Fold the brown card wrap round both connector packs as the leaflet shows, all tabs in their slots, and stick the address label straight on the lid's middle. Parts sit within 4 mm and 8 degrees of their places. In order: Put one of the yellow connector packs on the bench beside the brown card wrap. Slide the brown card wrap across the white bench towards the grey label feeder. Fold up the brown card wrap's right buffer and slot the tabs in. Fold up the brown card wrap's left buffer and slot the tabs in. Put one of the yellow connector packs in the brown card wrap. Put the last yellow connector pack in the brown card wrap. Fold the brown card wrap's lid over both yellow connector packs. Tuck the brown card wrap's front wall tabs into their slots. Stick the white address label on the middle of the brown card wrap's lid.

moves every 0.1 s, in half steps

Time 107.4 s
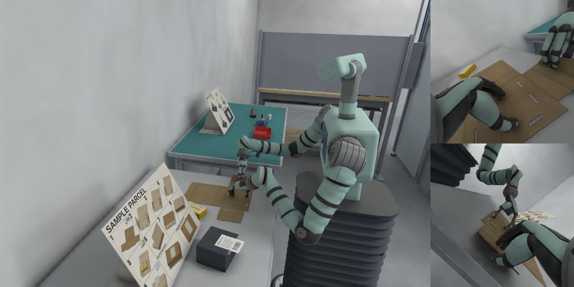C522 R536688598492594466479465409015t513525605i518552606m504553605e613664641 L531689561503594535597506477050t513492604i517429605m504430605e585675478

R498490494510500497500t500499500i500493500m500495500 Lm499497501
R498490494510500497500t500498500i500493500m500495500
R498492497510500497500i500493499m500495500
R498492497508500497500i500495499m500494500
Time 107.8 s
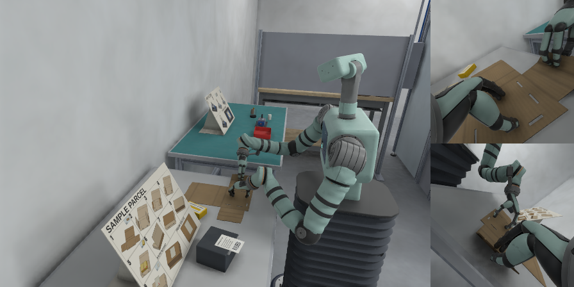C522 R536686598493596472478472407010t512524605i518546606m504548606e611663641 L531689561503594535597506477050t513492604i517429605m503430605e585675478

R500492497506500498500t500503499m500498499
R500494497504500499500t501512497i499494497m500498498
Rt503524491i498486493m500495496
Rt505533483i498479487m501491494
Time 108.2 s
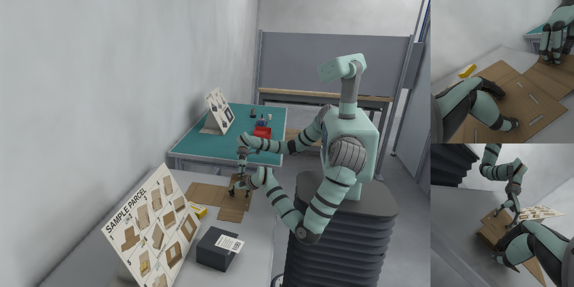C522 R535685597494597476477476406000t513530603i518541605m503543604e610662642 L531689561503594535597505477050t513492604i517429605m503430605e585675478

Rt505532482i497477486m501491495
Rt504531483i496476486
Ri497476485
Rm498492495 Lt494504500m498496501
